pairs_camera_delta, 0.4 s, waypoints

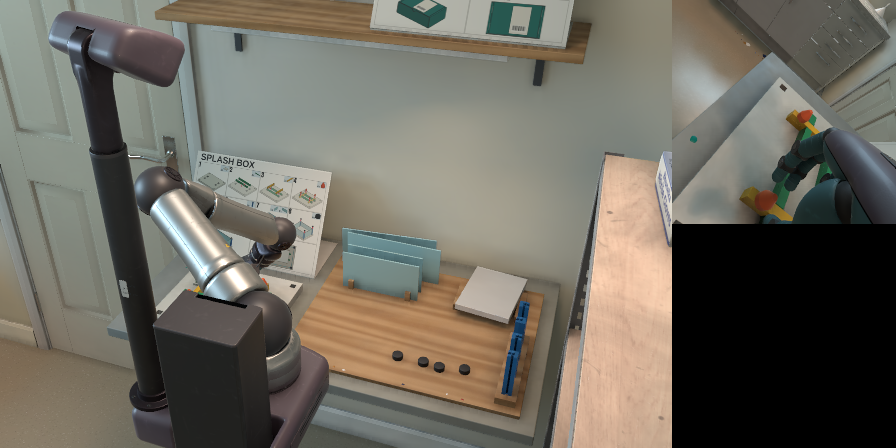R -231 188 1814, 5 83 55, -95 -13 29, 30, tips 15 24 124, 24 69 125, 6 69 125, -10 40 65, -21 39 58. Base. Camera 1202, -1 -85 -53

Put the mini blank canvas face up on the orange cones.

position x=+54 y=-35 z=-23 rotation rx=-2.4 ry=-8.0 rz=-17.1 grip=+8 thumb thumb_x=+0 thumb_y=-4 thumb_z=+0 index index_x=+0 index_y=+4 index_z=+0 middle middle_x=+0 middle_y=+4 middle_z=+0 ring ring_x=+0 ring_y=+0 ring_z=+1 little little_x=+0 little_y=+0 little_z=+0
